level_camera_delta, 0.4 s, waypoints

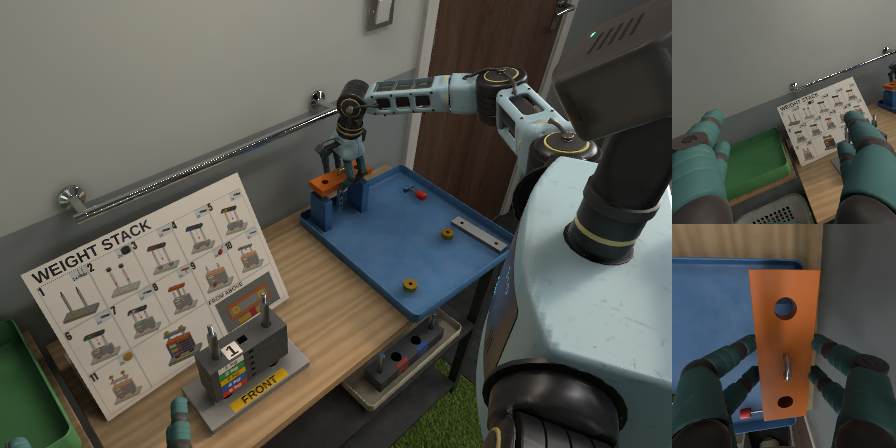R 35 736 1018, -9 99 10, -63 -14 76, 46, tips 19 -30 130, 19 32 131, -19 32 131, -19 -31 131. L -194 454 210, -51 7 86, 83 32 47, 112, tips 19 66 131, 19 -66 131, -19 -66 131, -19 66 131. Base. Camera 871, 2 66 75, 100 -3 0

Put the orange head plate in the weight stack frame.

R500495499500500500485t500526491i500460483m500460483r500539483 L500500499500500500500 B500500500
